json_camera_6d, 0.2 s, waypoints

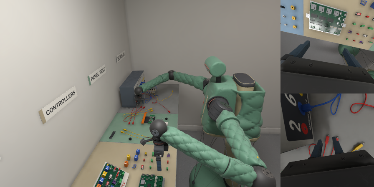R 10 108 2055, 14 65 75, 99 -4 -15, 34. L 111 362 976, 10 91 40, 20 -41 89, 110. Base. Camera 987, -10 -91 -40
{"right": {"position": [0.010, 0.108, 2.055], "rotation": [0.069, -0.762, 0.644, 0.988, -0.039, -0.153], "gripper": 0.034}, "left": {"position": [0.111, 0.362, 0.976], "rotation": [-0.974, 0.006, 0.226, 0.203, -0.413, 0.888], "gripper": 0.110}, "base": [0.000, 0.000, 0.000]}

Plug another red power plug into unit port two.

{"right": {"position": [0.008, 0.118, 2.061], "rotation": [0.100, -0.763, 0.638, 0.983, -0.026, -0.184], "gripper": 0.034}, "left": {"position": [0.111, 0.362, 0.976], "rotation": [-0.974, 0.007, 0.226, 0.203, -0.412, 0.888], "gripper": 0.110}, "base": [0.000, 0.000, 0.000]}
